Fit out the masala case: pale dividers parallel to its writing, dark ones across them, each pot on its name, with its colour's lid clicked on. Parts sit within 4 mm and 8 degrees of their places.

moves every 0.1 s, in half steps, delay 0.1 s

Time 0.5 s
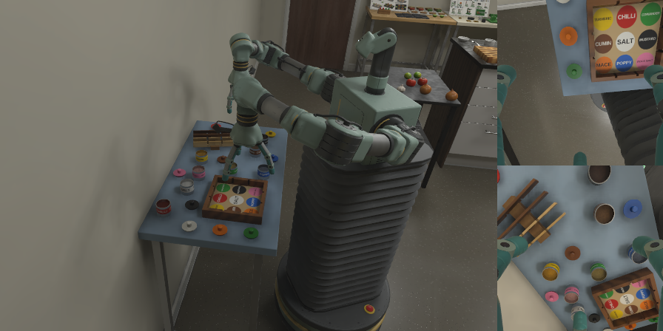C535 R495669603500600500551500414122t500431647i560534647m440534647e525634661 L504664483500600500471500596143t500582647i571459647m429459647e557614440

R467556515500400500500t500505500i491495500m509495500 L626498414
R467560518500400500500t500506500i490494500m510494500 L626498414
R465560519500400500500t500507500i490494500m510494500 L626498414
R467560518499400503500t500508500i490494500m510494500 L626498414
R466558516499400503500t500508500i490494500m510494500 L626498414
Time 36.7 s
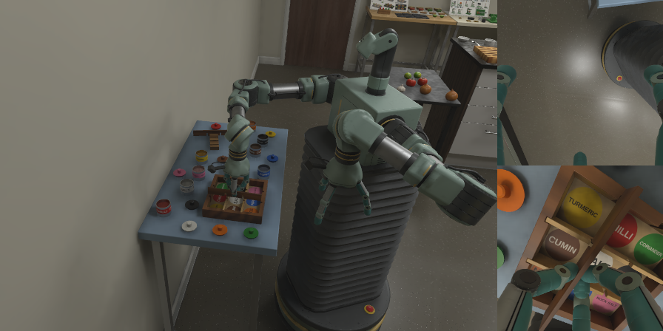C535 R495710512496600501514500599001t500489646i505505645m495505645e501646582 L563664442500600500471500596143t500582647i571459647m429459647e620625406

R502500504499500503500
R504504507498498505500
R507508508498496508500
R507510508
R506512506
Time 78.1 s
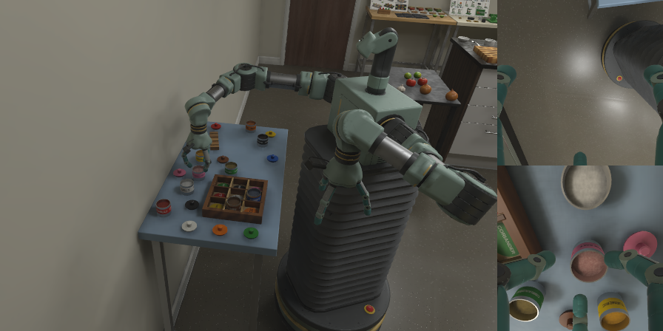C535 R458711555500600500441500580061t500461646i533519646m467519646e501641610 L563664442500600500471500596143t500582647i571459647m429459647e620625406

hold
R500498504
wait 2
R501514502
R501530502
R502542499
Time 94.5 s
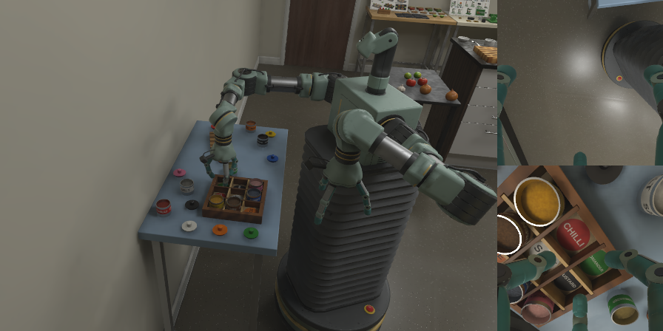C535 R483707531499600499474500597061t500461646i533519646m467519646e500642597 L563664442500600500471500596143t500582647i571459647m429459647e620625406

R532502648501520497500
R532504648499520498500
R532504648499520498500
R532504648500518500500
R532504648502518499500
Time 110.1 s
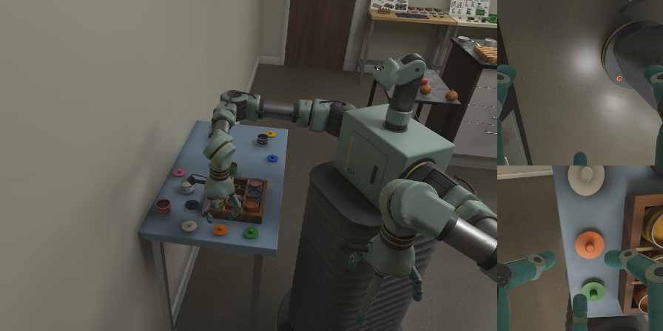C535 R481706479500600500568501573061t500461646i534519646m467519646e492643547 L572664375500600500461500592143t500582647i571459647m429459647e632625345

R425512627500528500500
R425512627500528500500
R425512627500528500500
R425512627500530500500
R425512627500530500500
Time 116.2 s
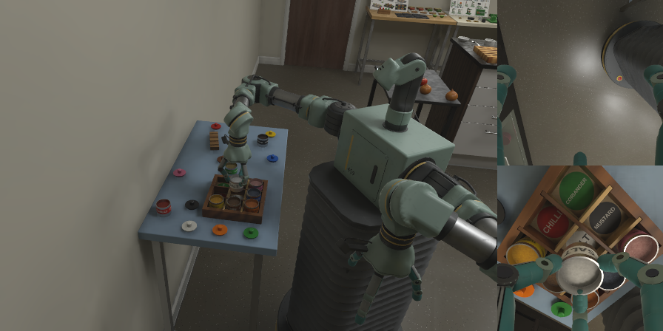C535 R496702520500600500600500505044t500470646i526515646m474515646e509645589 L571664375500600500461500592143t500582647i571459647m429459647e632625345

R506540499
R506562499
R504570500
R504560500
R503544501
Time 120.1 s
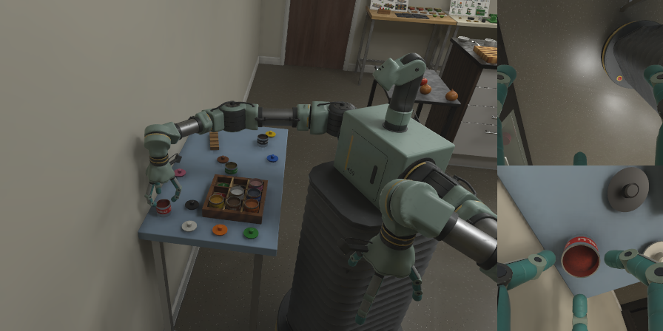C535 R432711501497600500547502412061t500461647i534519646m467519646e492652543 L572664375500600500461500592143t500582647i571459647m429459647e632625346

R506530506499500498500
R506542506
R505540504
R504526503
hold
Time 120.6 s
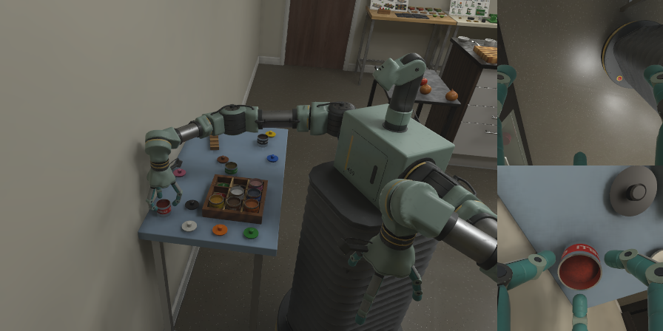C535 R432717502498600500547501412061t500461647i534519646m467519646e492655543 L572664375500600500461500592143t500582647i571459647m429459647e632625346

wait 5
R502498504
hold
hold
Rt500506500i496498501m504498501
hold
Rt500506500i496498500m504498500
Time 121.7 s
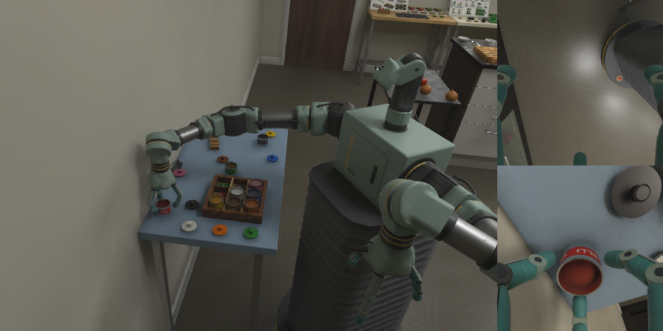C535 R432719502498600500547501412059t500463647i533519646m467519646e492656543 L572664375500600500461500592143t500582647i571459647m429459647e632625346

Rt500505500i495497500m505497500
Rt500504499i495497499m505497499
Rt500511496i486492495m514492495
Rt500518493i478488490m522487490
Rt500516494m521488491
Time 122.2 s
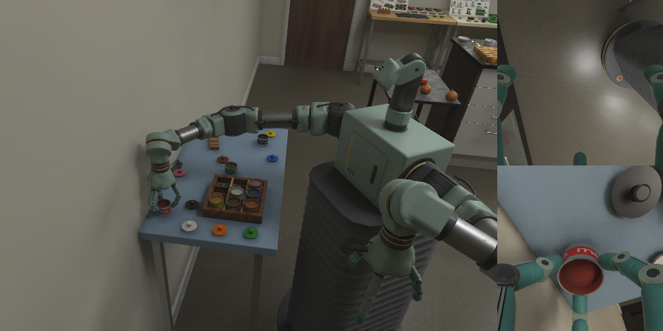C535 R432719502498600500547501412046t500470646i527515647m473516647e492656543 L572664375500600500461500592143t500582647i571459647m429459647e632625346

R504484503500498500500t500514495i481489492m519489492
R509462504500494500500t500513496i482490493m518490493
R525442512500480500500t500512495i483491493m517491493
R554434523500462500500t500512496i484491494m516491494
R581438536500442500500t500511496m515492494
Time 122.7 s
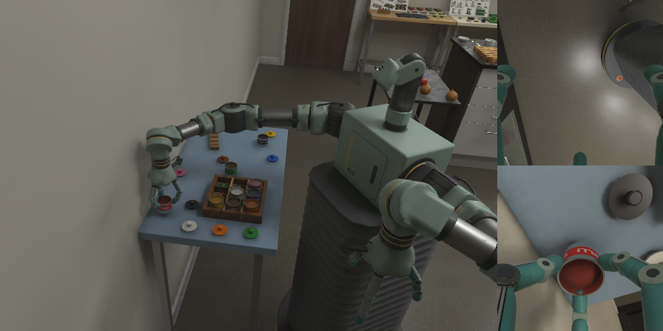C535 R434714503498600500551501414045t500471646i527515646m473515646e492654544 L571664375500600500461500592143t500582647i571459647m429459647e632625346

R604450546501432497500
R616462551501426497500i485491494
R623470552500426496500
R623474552501426497500
R623474552501426497500
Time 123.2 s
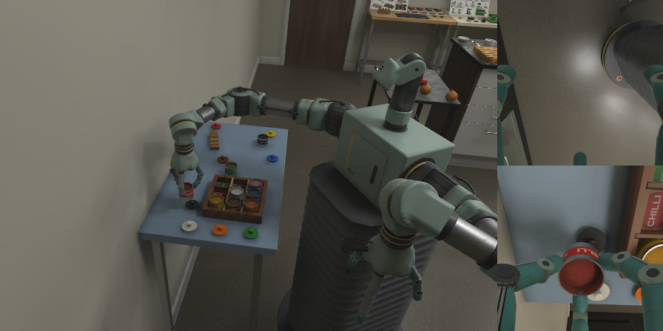C535 R453705511498600499584501445045t500471646i527515646m473515646e497648566 L572664375500600500461500592143t500582647i571459647m429459647e632625345

R621476551501424497500
R617478548501424497500
R602486542501430497500
R582496533501442497500
R555502522501460497500
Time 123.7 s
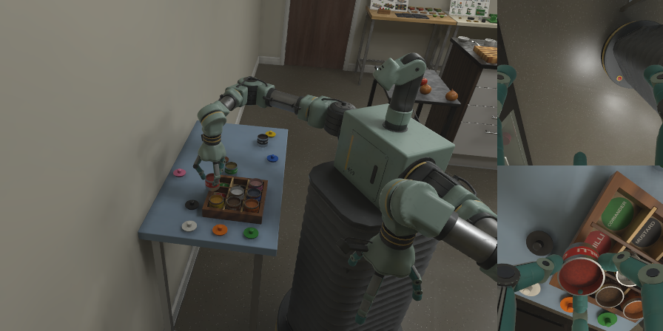C535 R475702520499600499600501491045t500471646i527515646m473515646e505645583 L572664375500600500461500592143t500582647i571459647m429459647e632625345

R532502512501476497500
hold
hold
hold
hold
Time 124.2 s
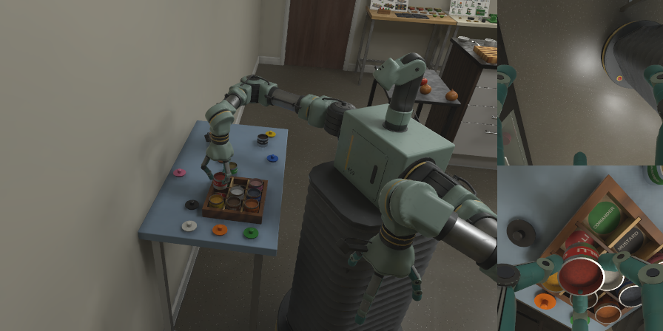C535 R481702522500600500600500505045t500471646i527515646m473515646e508645587 L571664375500600500461500592143t500582647i571459647m429459647e632625345

R500518500
R500540500
R499562498i484492494m515490494
R500570500498500501500
R502560499
R503546501
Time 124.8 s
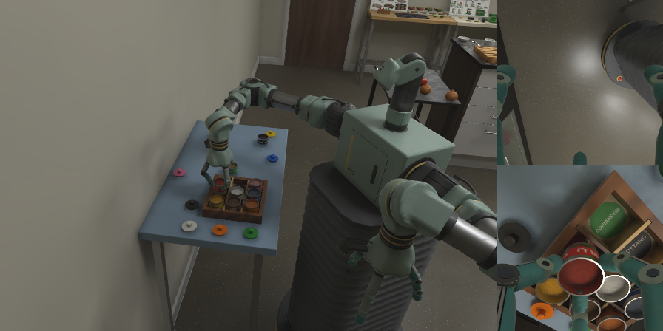C535 R480710522500600500600500505045t500471646i527515646m473515646e508648587 L571664375500600500461500592143t500582647i571459647m429459647e632625345

hold
hold
R503502501
hold
hold
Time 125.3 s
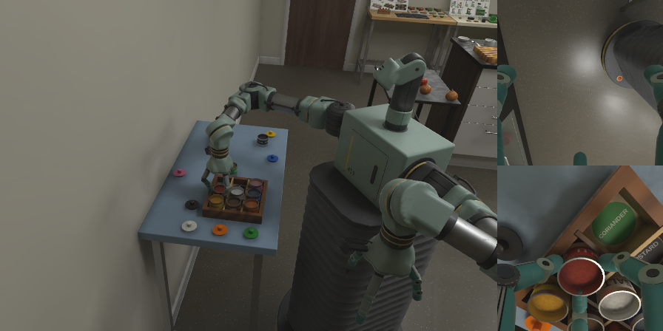C535 R480716522500600499600500505045t500471646i527515646m473515646e508651587 L572664375500600500461500592143t500582647i571459647m429459647e632625345

Rt500509497i488493495m512494495
R501496502t500503499i496498499m504498499
Rt500499500i501500500m499500500
R501492502t500498500i502501500m498501500
R503472505t500497500i503502500m498501500
R509450516t500496500i503502500m497502500
R522444549t500494500i504502500m496503500
R538452587i503502500
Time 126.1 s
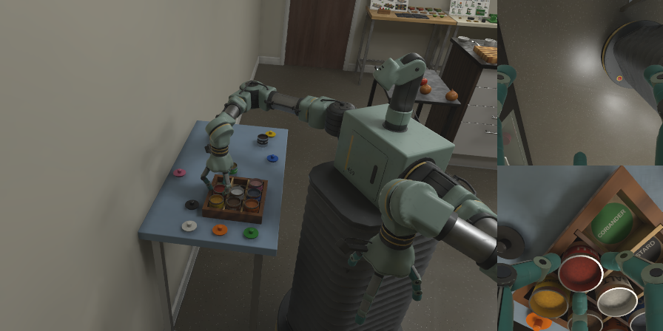C535 R480713523500600499600500505052t500467646i530517646m470517646e508650588 L571664375500600500461500592143t500582647i571459647m429459647e632625346

R551472620
R557486635
R561498642
R561502642t500499500
R562506644
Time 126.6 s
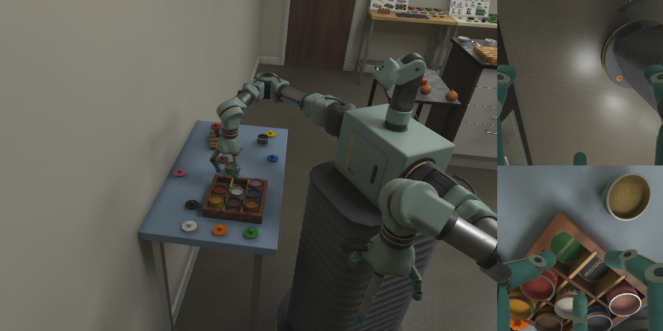C535 R489707543500600499600500505060t500462646i533519646m467519646e524647605 L572664375500600500461500592143t500582647i571459647m429459647e632625345

R561506642
R562504644
R562504644
R562504644e637496547
R561504642e632496533
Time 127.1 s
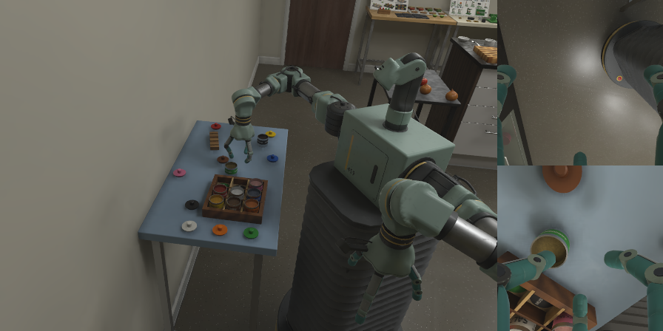C535 R500709571500600499600500505061t500461646i533519646m467519646e551646620 L572664375500600500461500592143t500582647i571459647m429459647e632625345

R561506642e627496525
R561506642e620490517
R564506643e609488509
R563504641e602486504
R560504636e589486500
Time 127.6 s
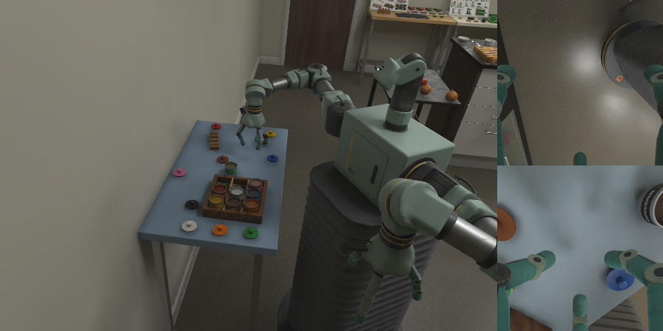C535 R512710599500600499600500505061t500461646i533519646m467519646e577644626 L571664375500600500461500592143t500582647i571459647m429459647e632625345

R555504627e576488498
R546502607503500501500
R537500582
R523500551
hold
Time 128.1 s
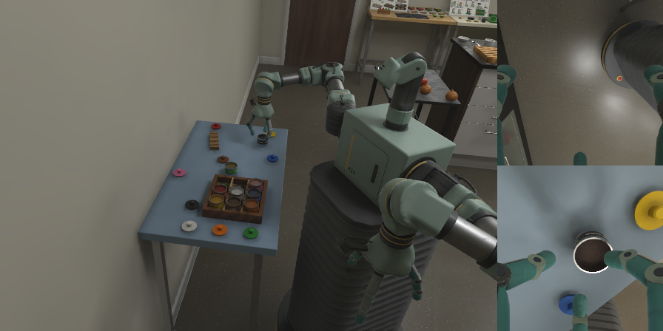C535 R522712622500600499600500505061t500461646i533519646m467519646e591642625 L571664375500600500461500592143t500582647i571459647m429459647e632625345

hold
hold
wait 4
R503496496
hold
hold
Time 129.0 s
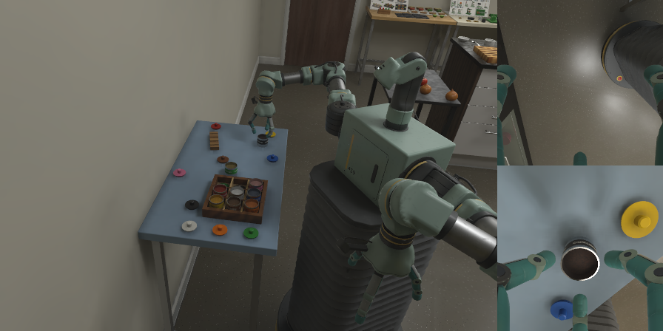C535 R523712625500600500600500505061t500461646i533519646m467519646e593642625 L571664375500600500461500592143t500582647i571459647m429459647e632625345

R502498499
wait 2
R501514502
R501528502
R503538501
R503536501
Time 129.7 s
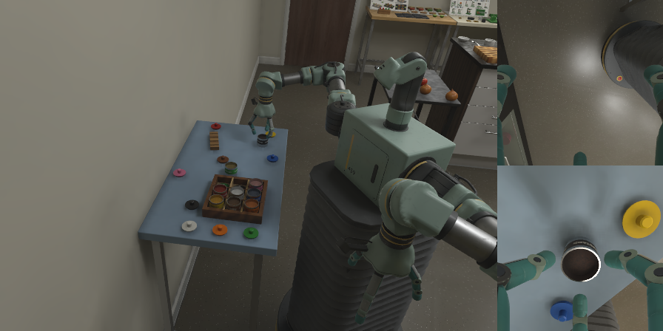C535 R523713625500600500600500505061t500461646i533519646m467519646e592642625 L571664375500600500461500592143t500582647i571459647m429459647e632625345

R503526501
hold
R502502499500500500500
hold
hold
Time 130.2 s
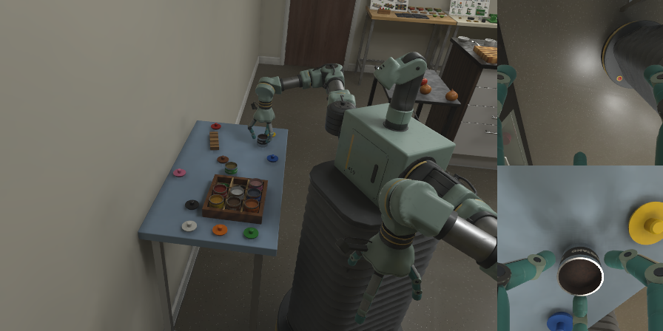C535 R523719625500600500600500505061t500461646i533519646m467519646e592644625 L571664375500600500461500592143t500582647i571459647m429459647e632625345

Rt500503500i497498500m503498500
Rt500509500i496498500m504498500
Rt500504500i496498500m504498500
Rt500504500i496498500m504498500
Rt500503500i496498500m504498500
Rt500500501i500499500m501500500
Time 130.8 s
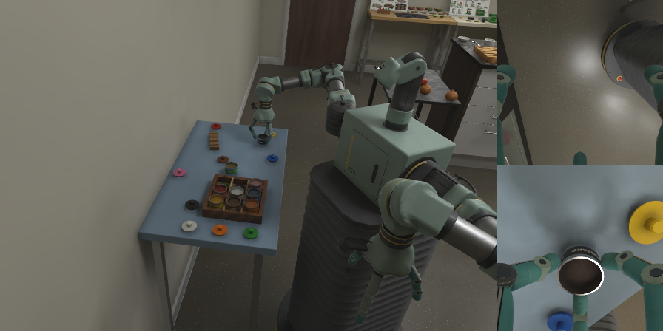C535 R523719625500600500600500505051t500467646i529517646m471517646e591644625 L571664375500600500461500592143t500582647i571459647m429459647e632625345

Rt500507498i490494497m509494497
Rt500516494i479488491m521488491
R502494499t500522491i472484486m527484486
R501476493t500519492i476486488m525486488e500500500
R496456480t500517493i478488489m523488489
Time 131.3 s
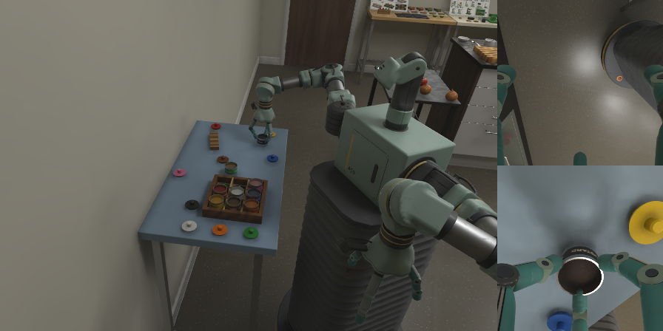C535 R523718625500600500600500505044t500470646i526514646m473515646e592644625 L571664375500600500461500592143t500582647i571459647m429459647e632625345

R488448448t500516494i480489490m521488490
R479452414t500515495i481489491m520489491
R470464385t500514495
R466472370i481490492e440508503
R465478364i482490492m519489492e423514501
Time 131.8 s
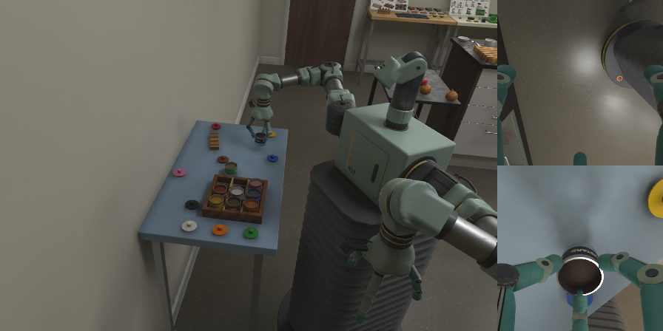C535 R519711612500600500600500505044t500470646i526514646m473515646e589642625 L572664375500600500461500592143t500582647i571459647m429459647e632625345

R464482362t500514495e413520499
R464482362
R464482362
R464482362
R463482361
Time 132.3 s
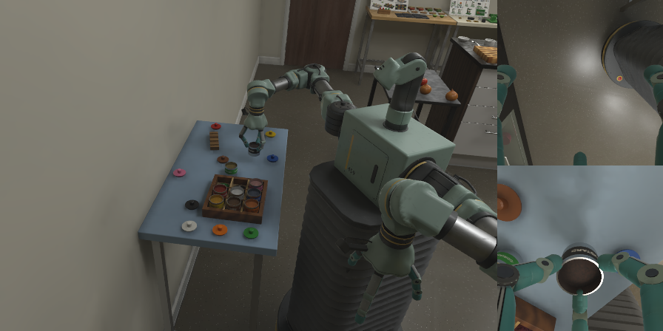C535 R512707586500600500600500505044t500470646i526514646m473515646e572645625 L571664375500600500461500592143t500582647i571459647m429459647e632625345

R463482361
R464482362
R464482362
R465482364
R467484368
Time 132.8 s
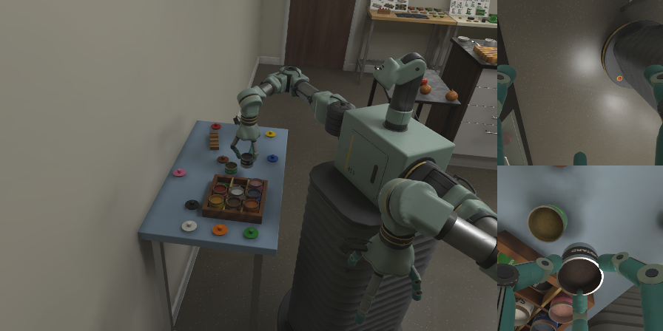C535 R504704559500600500600500505044t500470646i526514646m473515646e546646618 L571664375500600500461500592143t500582647i571459647m429459647e632625345

R470484377
R474486398
R481488422
R488492452
hold
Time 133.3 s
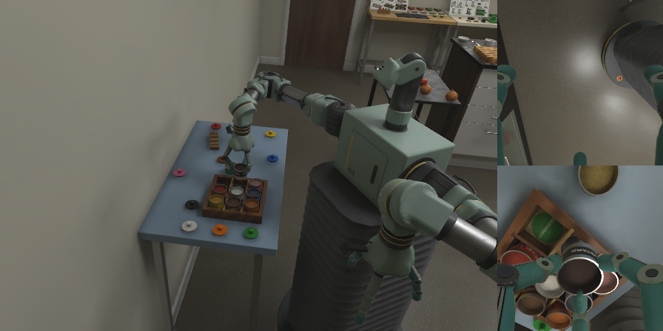C535 R498702538500600500600500505044t500470646i526514646m473515646e524647605 L571664375500600500461500592143t500582647i571459647m429459647e632625345

hold
hold
hold
hold
R504518500e497502499
R506540499e497504499
